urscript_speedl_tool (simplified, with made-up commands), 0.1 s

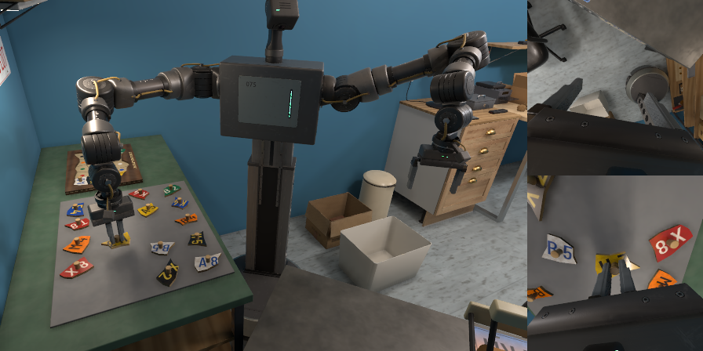R -406 645 800, 0 100 0, -83 0 -56, 15. L 510 462 856, 0 100 0, -99 0 16, 110. Base. Camera 718, 2 46 89, 100 -4 0

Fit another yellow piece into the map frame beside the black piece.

right: speedl(in_tool([-0.197, 0.004, -0.005, -0.01, 0.01, 0.69]), a=5)
right: rq_move(233)
left: speedl(in_tool([0.000, 0.000, 0.000, 0.00, 0.00, 0.00]), a=5)
left: rq_move(0)
set_base([0.000, 0.000, 0.00])
